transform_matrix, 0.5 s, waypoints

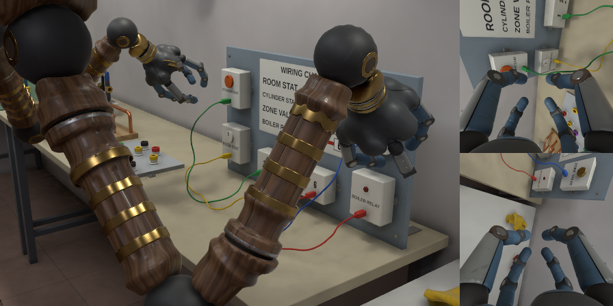R 564 -525 346, 72 23 -66, 66 -53 53, 38, tips 0 -29 179, 29 0 179, 0 28 179, -29 0 179. L 655 297 314, 77 6 -63, -39 -74 -55, 59, tips 0 40 179, 39 0 179, 0 -39 179, -39 0 178. Base. Camera -176 -1100 632, 54 78 -30, 82 -57 -1
right matrix: 0.225 0.660 0.717 0.564 0.813 -0.532 0.234 -0.525 0.536 0.530 -0.657 0.346; gripper: 0.038; thumb: 0.000 -0.029 0.179; index: 0.029 0.000 0.179; middle: 0.000 0.028 0.179; ring: -0.029 0.000 0.179
left matrix: 0.502 -0.390 0.772 0.655 -0.668 -0.741 0.060 0.297 0.548 -0.546 -0.633 0.314; gripper: 0.059; thumb: 0.000 0.040 0.179; index: 0.039 0.000 0.179; middle: 0.000 -0.039 0.179; ring: -0.039 0.000 0.178
base: 0.000 0.000 0.000

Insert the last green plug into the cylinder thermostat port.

right matrix: 0.225 0.660 0.717 0.564 0.813 -0.532 0.235 -0.525 0.536 0.530 -0.657 0.346; index: 0.029 0.000 0.178
left matrix: 0.507 -0.392 0.768 0.641 -0.668 -0.741 0.062 0.297 0.545 -0.545 -0.638 0.322; index: 0.039 0.000 0.178; middle: 0.000 -0.039 0.178; ring: -0.040 0.000 0.178
